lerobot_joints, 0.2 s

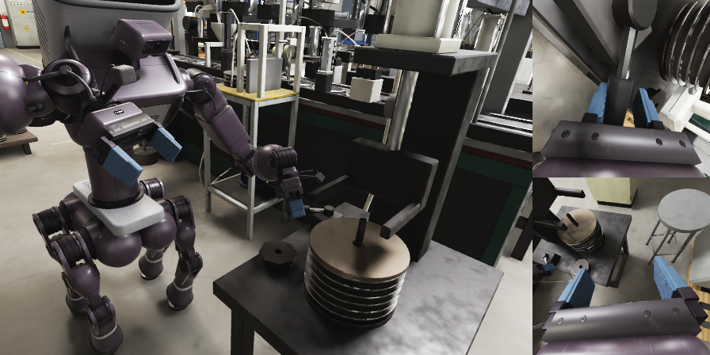R joints 114 92 -56 132 60 -57 -123, 721 -185 360, 74 34 -58, 42 -91 1, 93. L joints 41 38 4 124 -147 80 76, 684 275 56, 59 -21 -78, 56 -60 57, 41. Torso joints 55. Camera 1183 -415 573, -61 66 -43, 72 70 6
{"right_j1.pos": 113.8, "right_j2.pos": 92.3, "right_j3.pos": -56.5, "right_j4.pos": 132.2, "right_j5.pos": 60.2, "right_j6.pos": -57.1, "right_j7.pos": -123.4, "right_grip.pos": 99, "left_j1.pos": 41.4, "left_j2.pos": 38.0, "left_j3.pos": 4.0, "left_j4.pos": 124.0, "left_j5.pos": -146.8, "left_j6.pos": 80.4, "left_j7.pos": 75.6, "left_grip.pos": 43, "t1.pos": 55.0}

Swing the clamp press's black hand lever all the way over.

{"right_j1.pos": 113.1, "right_j2.pos": 92.2, "right_j3.pos": -56.9, "right_j4.pos": 131.9, "right_j5.pos": 59.8, "right_j6.pos": -56.3, "right_j7.pos": -123.5, "right_grip.pos": 99, "left_j1.pos": 46.7, "left_j2.pos": 35.0, "left_j3.pos": 2.3, "left_j4.pos": 120.7, "left_j5.pos": -150.0, "left_j6.pos": 83.8, "left_j7.pos": 81.7, "left_grip.pos": 38, "t1.pos": 56.6}
